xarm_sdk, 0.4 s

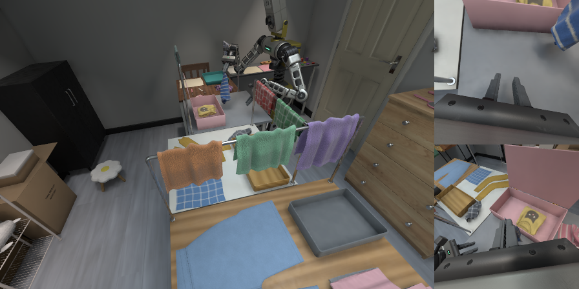R 466 14 1118, 54 57 -62, 73 -69 0, 2. L 322 171 890, 58 -13 -81, -22 -98 0, 26. Base. Camera 803 1452 1583, -12 -76 -64, -98 21 -6
right.set_servo_cartesian([466.2, 14.3, 1117.9, -179.6, -51.6, 46.4])
right.set_gripper_position(14)
left.set_servo_cartesian([322.1, 170.5, 889.7, 179.8, -36.2, -12.4])
left.set_gripper_position(203)
base.move(0.0, 0.0, 0.0)

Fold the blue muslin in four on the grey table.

right.set_servo_cartesian([451.7, 16.0, 1106.1, -180.0, -51.0, 46.7])
right.set_gripper_position(22)
left.set_servo_cartesian([321.6, 168.2, 889.8, 180.1, -36.1, -12.5])
